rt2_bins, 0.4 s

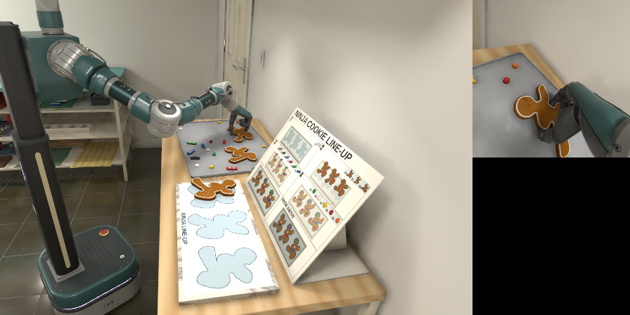R 635 -368 24, 0 1 -100, 97 -23 0, 39, tips 15 5 124, 14 74 125, 6 44 66, -10 41 58, -21 39 53. Base. Camera -259 -1273 554, 62 64 -46, 73 -68 5

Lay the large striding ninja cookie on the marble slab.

0 85 112 156 128 129 99 190 128 128 128 128 128 128 128 129 127 128 128 128 128 129 127 128 128 128
